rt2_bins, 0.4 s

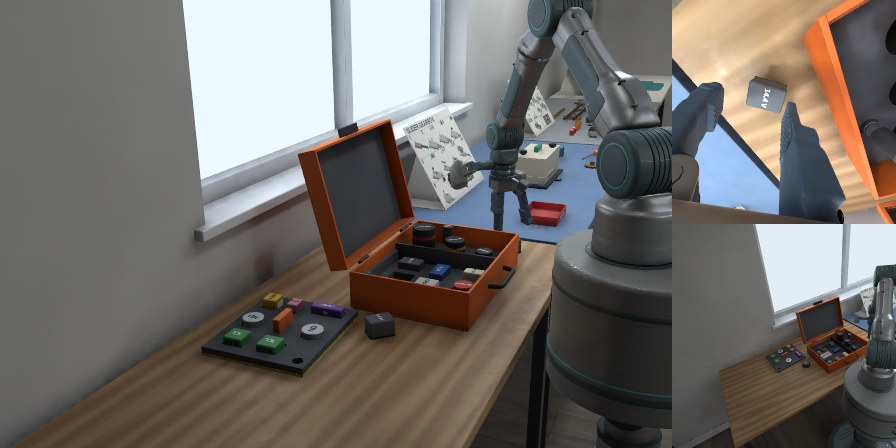R 448 -346 79, 0 -1 -100, 60 80 0, 69. Base. Camera -247 1276 685, 58 -75 -32, -80 -60 -3

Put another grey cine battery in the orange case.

0 129 129 99 128 128 128 58 128 128 128
